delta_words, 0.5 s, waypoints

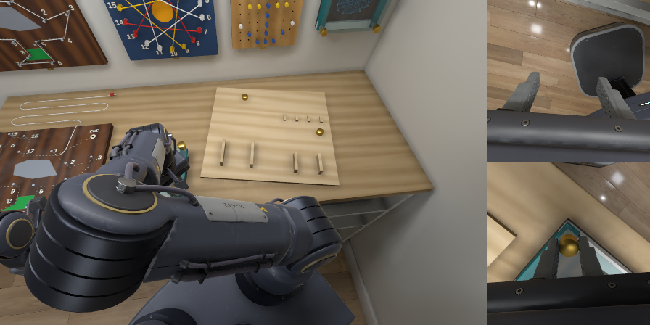R -197 620 297, 0 100 0, -67 0 -74, 24. L -360 569 89, 0 100 0, 96 0 27, 72. Base. Head -36 58. Camera 690, 0 85 53, 100 0 0

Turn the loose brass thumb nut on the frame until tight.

R near 1 tipaway 0 open 10 L right 0 tipaway 0 B500500500 E500500
